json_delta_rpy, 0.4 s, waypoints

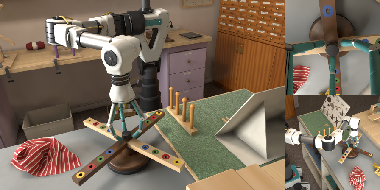R 637 -338 109, 0 0 -100, 100 -7 0, 43, tips 0 -28 199, 24 13 199, -24 14 199. Base. Camera 1261 -475 588, -85 28 -46, 34 94 -6

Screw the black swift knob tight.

{"arm": {"position": {"x": 0.2, "y": 0.4, "z": 0.2}, "rotation": {"roll": 0.2, "pitch": 0.0, "yaw": 62.2}, "thumb": {"thumb_x": 0.0, "thumb_y": 0.6, "thumb_z": 0.1}, "index": {"index_x": -0.7, "index_y": -0.4, "index_z": -0.1}, "middle": {"middle_x": -0.1, "middle_y": 0.2, "middle_z": 0.0}}}
